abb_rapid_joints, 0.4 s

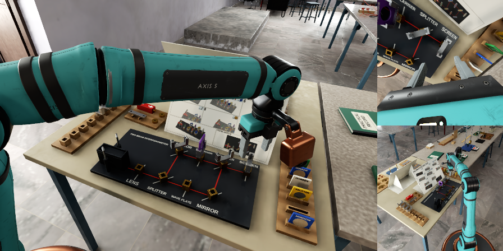R joints 29 12 87 0 81 90, 692 -345 143, 0 0 -100, 87 -49 0, 68. Base. Camera 200 -468 580, 64 47 -61, 61 -79 3
MoveAbsJ [28.8,11.9,87.1,0.4,80.6,90.2], vmax, fine, tool0;
g_MoveTo 67.8;
Set_base [0.0,0.0,0.0];

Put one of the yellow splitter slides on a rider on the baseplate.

MoveAbsJ [35.2,19.3,78.8,0.2,81.7,117.4], vmax, fine, tool0;
